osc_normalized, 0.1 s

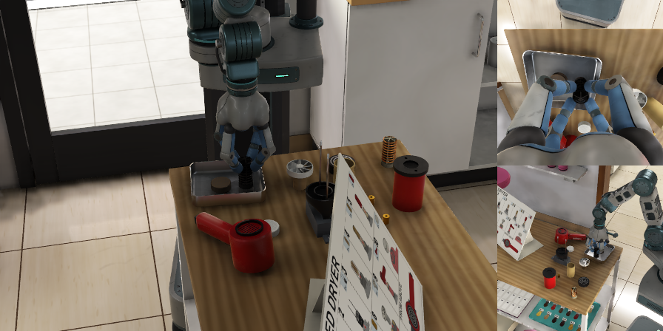R 505 9 67, 0 0 -100, 55 84 0, 28, tips 0 -22 157, 24 0 157, 0 25 157, -23 0 157. Base. Camera 1844 56 901, -84 -2 -53, -1 100 -3

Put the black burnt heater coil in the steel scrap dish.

[0.000, 0.000, 0.000, 0.000, 0.000, 0.000, 0.46, 0.000, -0.017, -0.001, 0.010, 0.000, 0.000, 0.000, 0.007, 0.000, -0.013, 0.000, 0.000, 0.000, 0.000, 0.000]
